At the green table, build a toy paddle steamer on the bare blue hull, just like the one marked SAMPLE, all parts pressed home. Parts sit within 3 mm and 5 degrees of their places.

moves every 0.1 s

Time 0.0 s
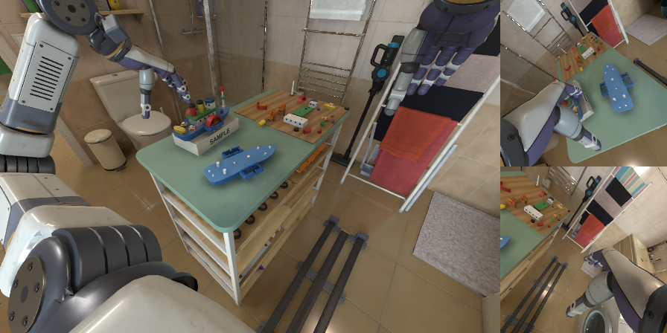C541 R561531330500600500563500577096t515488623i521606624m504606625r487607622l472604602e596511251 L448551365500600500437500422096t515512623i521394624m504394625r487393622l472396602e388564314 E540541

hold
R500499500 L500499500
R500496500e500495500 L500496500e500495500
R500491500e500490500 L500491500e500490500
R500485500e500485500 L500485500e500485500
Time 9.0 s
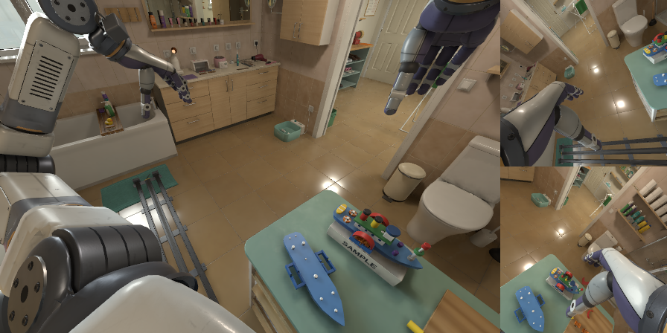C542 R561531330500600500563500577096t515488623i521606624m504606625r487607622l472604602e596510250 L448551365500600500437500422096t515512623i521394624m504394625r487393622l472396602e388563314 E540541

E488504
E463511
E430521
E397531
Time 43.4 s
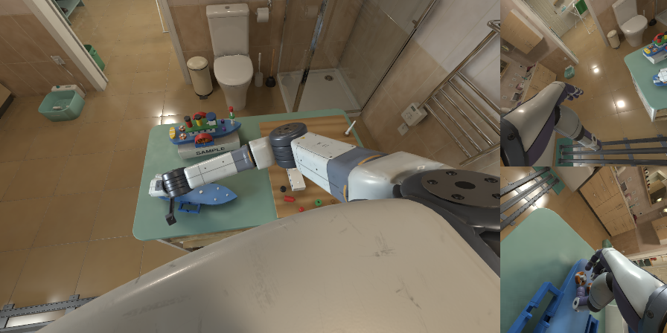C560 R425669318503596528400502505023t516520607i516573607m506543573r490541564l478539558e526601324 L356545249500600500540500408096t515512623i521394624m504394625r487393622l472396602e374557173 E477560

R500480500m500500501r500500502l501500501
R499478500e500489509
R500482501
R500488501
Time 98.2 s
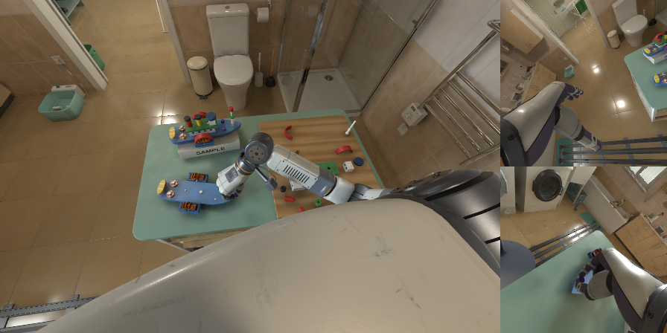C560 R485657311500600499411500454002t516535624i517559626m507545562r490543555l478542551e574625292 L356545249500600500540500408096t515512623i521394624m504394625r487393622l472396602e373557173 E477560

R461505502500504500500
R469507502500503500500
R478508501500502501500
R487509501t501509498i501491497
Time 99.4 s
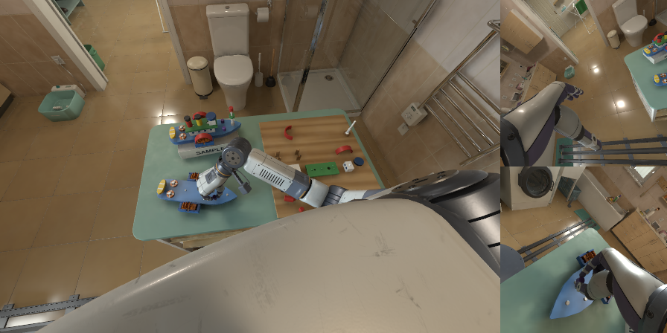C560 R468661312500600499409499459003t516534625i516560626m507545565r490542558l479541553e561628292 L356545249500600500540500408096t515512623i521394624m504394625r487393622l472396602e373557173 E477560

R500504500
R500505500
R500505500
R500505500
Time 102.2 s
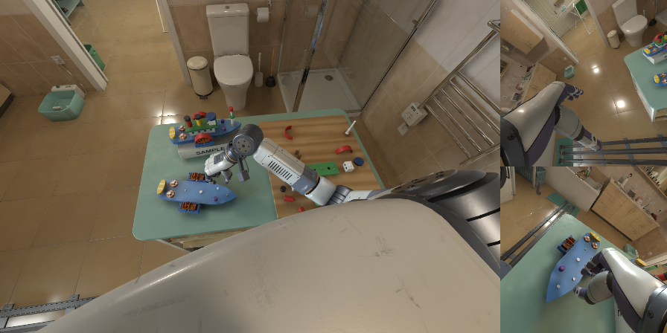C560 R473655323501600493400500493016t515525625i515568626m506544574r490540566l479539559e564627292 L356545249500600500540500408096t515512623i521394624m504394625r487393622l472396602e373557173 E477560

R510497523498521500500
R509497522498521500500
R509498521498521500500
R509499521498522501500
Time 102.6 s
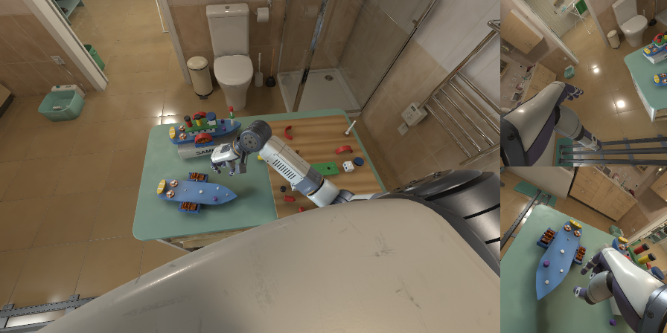C560 R476653333497599490403500525016t515525625i515568626m506544574r490540566l479539559e565628289 L356545249500600500540500408096t515512623i521394624m504394625r487393622l472396602e373557173 E477560

R509500520498522501500
R509499520498521501500
R508499519498521501500
R508500519498521501500
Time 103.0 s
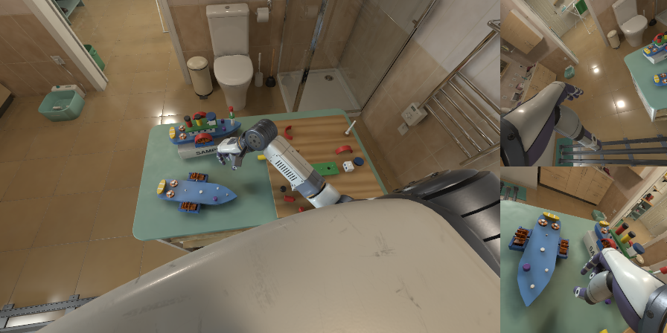C560 R480653341493599488414500551016t515525625i515568626m506544574r490540566l479539559e564630285 L356545249500600500540500408096t515512623i521394624m504394625r487393622l472396602e373557173 E477560

R508500519499522501500
R509500519499522501500
R509500519499521501500
R509501519498521502500
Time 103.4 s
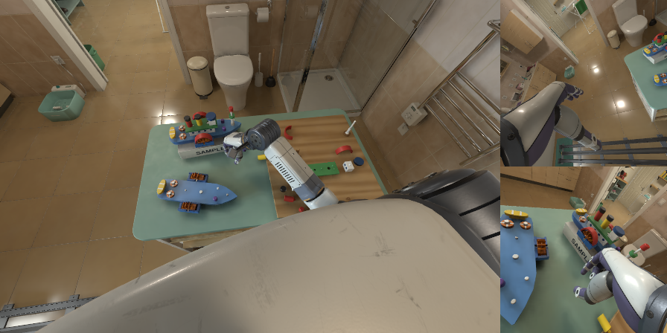C560 R483653348487599489432500574016t515525625i515568626m506544574r490540566l479539559e561631281 L356545249500600500540500408096t515512623i521394624m504394625r487393622l472396602e373557173 E477560

R509501519499521502500e497501498
R509502520499521502500e498500500
R509502521499521501500e500499503
R509503520499521502500e500499504
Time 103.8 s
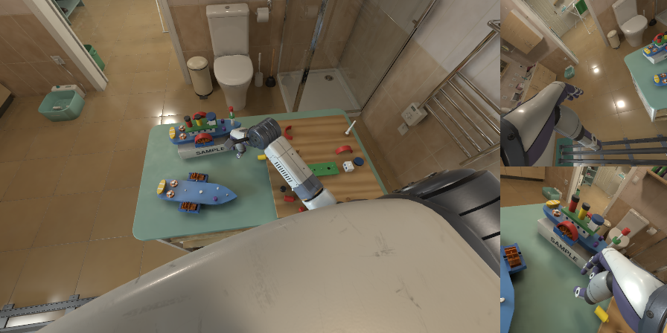C560 R486654356482598491456500590016t515525625i515568626m506544574r490540566l479539559e560632281 L356545249500600500540500408096t515512623i521394624m504394625r487393622l472396602e373557173 E477560

R510503521499522502500e498499503
R510504522500522502500e498499505
R510505522500521502500e497499505
R510508522500520502500e497499506
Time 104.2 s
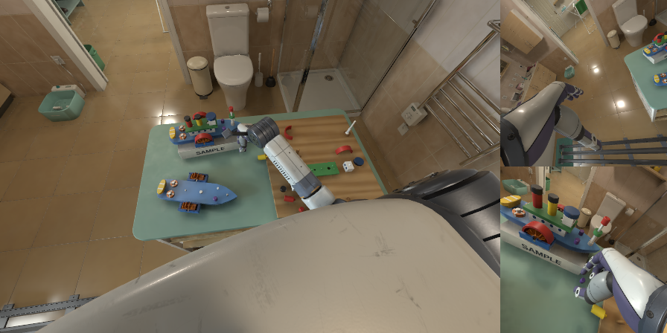C560 R490656364477597496483500599016t515525625i515568626m506544574r490540566l479539559e559631283 L356545249500600500540500408096t515512623i521394624m504394625r487393622l472396602e373557173 E477560

R509509521500518502500e498498507
R508511519500516501500e498498507
R507513515500514501500e495500503
R506515511500512501500e496500500
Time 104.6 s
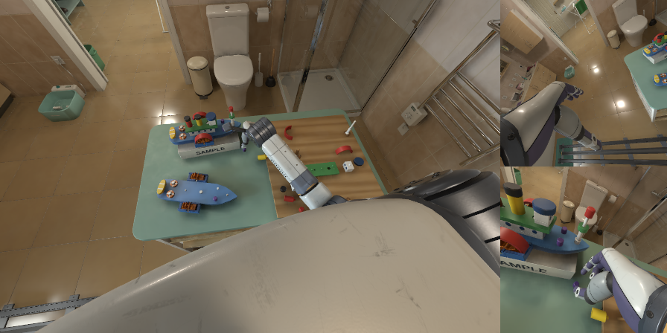C560 R492660371475597501504500600016t515525625i515568626m506544574r490540566l479539559e558631285 L356545249500600500540500408096t515512623i521394624m504394625r487393622l472396602e373557173 E477560

R503514507500509501500e500500501
R501512503501506500500e504498503
R501508502501503500500e504499503
R500504500e503499501
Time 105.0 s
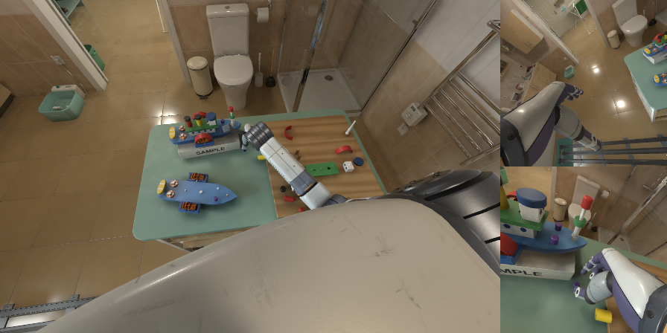C560 R493664373474597503511500599016t515525625i515568626m506544574r490540566l479539559e559630286 L356545249500600500540500408096t515512623i521394624m504394625r487393622l472396602e373557173 E477560

hold
hold
hold
R501503500
R501507500
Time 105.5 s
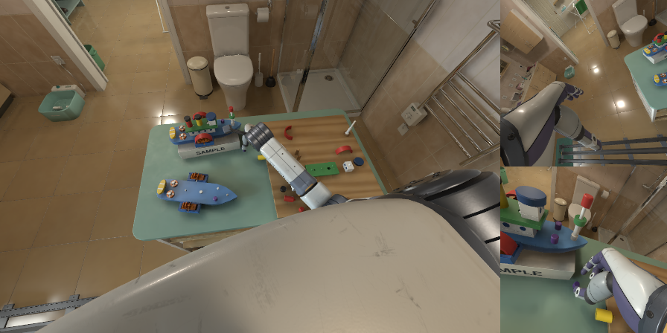C560 R493665373474597503511500599016t515525625i515568626m506544574r490540566l479539559e559630286 L356545249500600500540500408096t515512623i521394624m504394625r487393622l472396602e374557173 E477560

R501512500
R500515499
R500516499
R500515499t500507500i500493500
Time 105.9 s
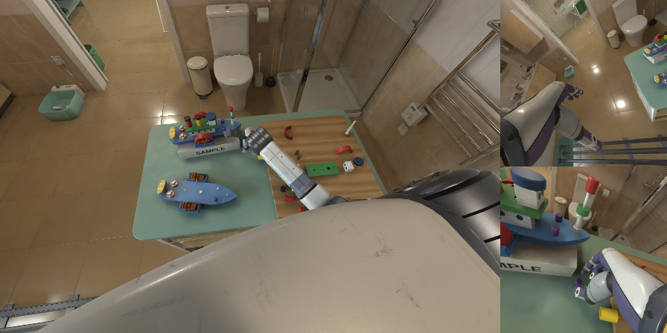C560 R493671373474597503511500599016t515525625i515568626m506544574r490540566l479539559e559631285 L356545249500600500540500408096t515512623i521394624m504394625r487393622l472396602e373557173 E477560

R500511500
R500508500i501493500
R500504500t500506500i501493500
Rt500505500i501493500
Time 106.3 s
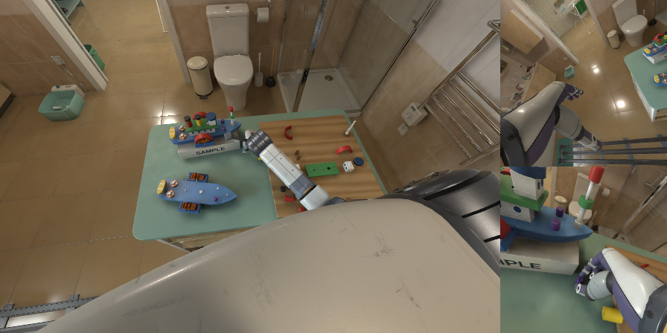C560 R493673373474597503511500599005t515533625i516560626m506544574r490540566l479539559e559631284 L356545249500600500540500408096t515512623i521394624m504394625r487393622l472396602e373557173 E477560

Rt500501499i500496499
Rt501505498i501493497m500500499r500500499
Rt501511496i502489495m500500497r500500497l500500498
Rt501515495i502487495
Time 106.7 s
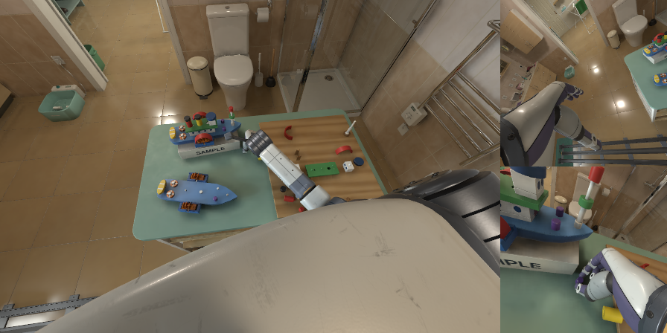C560 R493673373474597503511500599004t515532625i516558625m506544573r490540565l479539559e559631284 L356545249500600500540500408096t515512623i521394624m504394625r487393622l472396602e374557173 E477560

Ri502488496m500500497r500500497l501500497
Rm500500497r500500497
Rt501511497i502490497m500500497l501500498
R500497500t501505499i501494498m500500497r500500497l500500498
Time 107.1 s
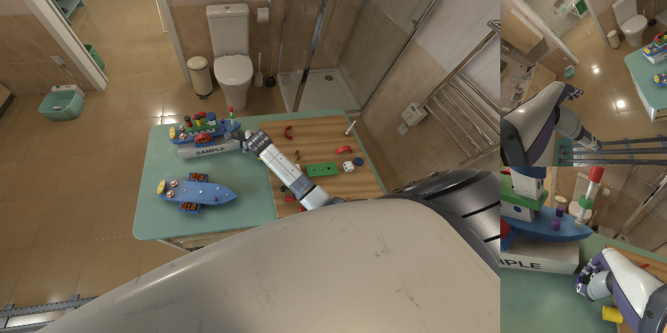C560 R493673373474597503511500599003t515534624i516559626m506544569r491540561l479539556e559631284 L356545249500600500540500408096t515512623i521394624m504394625r487393622l472396602e373557173 E477560

R500491500m500500497l500500498
R500482496500499500500m500500497r499501498
R500474491500497500500i500494498l500501499
R500471479499493500500
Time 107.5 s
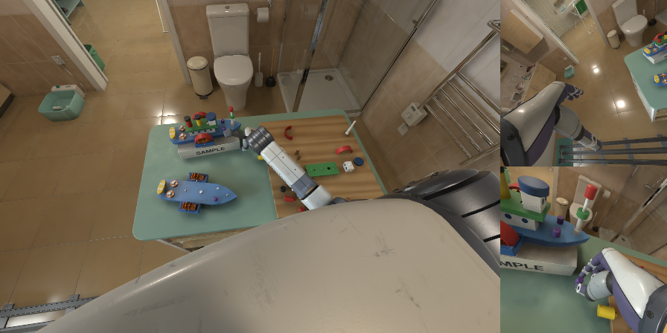C560 R493666370474597503508500600004t515533624i516558625m506544566r490541559l479540554e560631284 L356545249500600500540500408096t515512623i521394624m504394625r487393622l472396602e374557173 E477560

R500471465500490500500
R498476452500487500500t501507498r500501499e526500482
R497482444500485500500t500509498i501493498l500501499e529499478
R492488442499484500500t501510497i502491497m500500498e525498479
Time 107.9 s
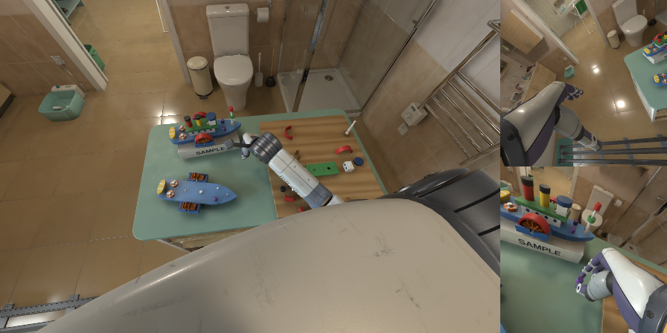C560 R493658355474597499494499600004t515533624i516558625m506544566r490541558l479541553e569631278 L356545249500600500540500408096t515512623i521394624m504394625r487393622l472396602e373557173 E477560

R484493442499483500500t501511497i502490497m500501498r500501498l500501498
R473497450499483500500t501512496i502488496m500501498
R462500461500484500500t501513496i501487496
R457502470500487500500t501511496i501489496m500500499r500501499l500500499
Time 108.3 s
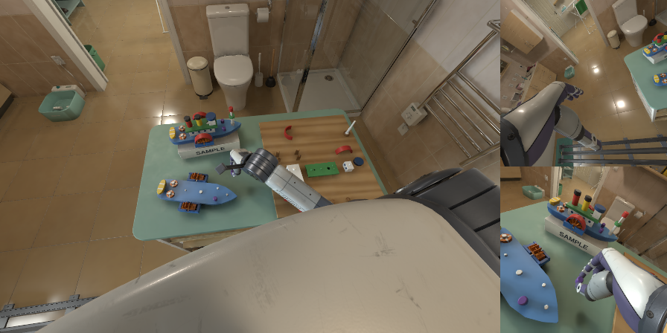C560 R482656333476597493470499595003t515534624i516558626m506545564r490542557l478542551e571631272 L356545249500600500540500408096t515512623i521394624m504394625r487393622l472396602e373557173 E477560

R460504476500490500500t501506498i501493498
R468506477499492500500t501505499i501494498m500500501r500501500l501500500
R478508480500494500500m500499502r500500501l501499501
R486510484500496500500r500499502l501499502
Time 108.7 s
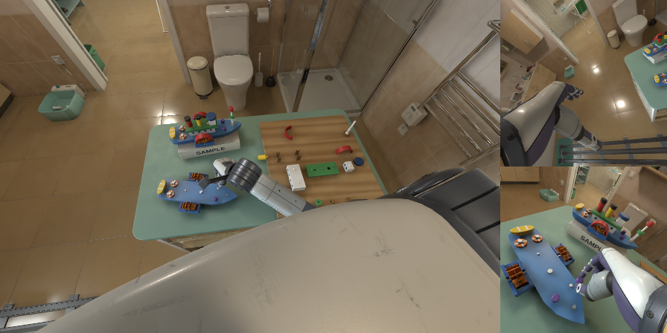C560 R471659325477597490461500592004t516533625i516558626m506545565r490543557l479541552e564633271 L356545249500600500540500408096t515512623i521394624m504394625r487393622l472396602e374557173 E477560

R494511491t500507498
R498509496499499501500
hold
hold
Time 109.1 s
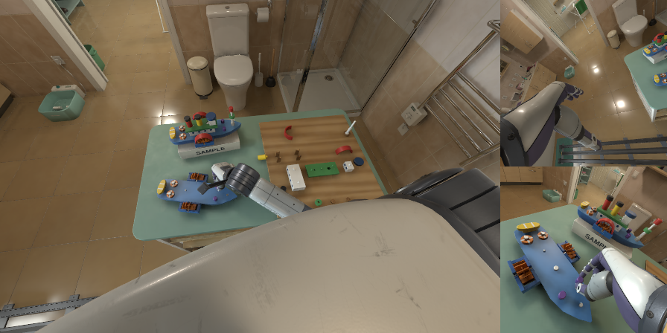C560 R469661323476597489459500591003t515533624i516559626m506544565r490542558l479541553e564633269 L356545249500600500540500408096t515512623i521394624m504394625r487393622l472396602e374557173 E477560

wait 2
R500501500501500500500
R500503500
R500505500
R500505500
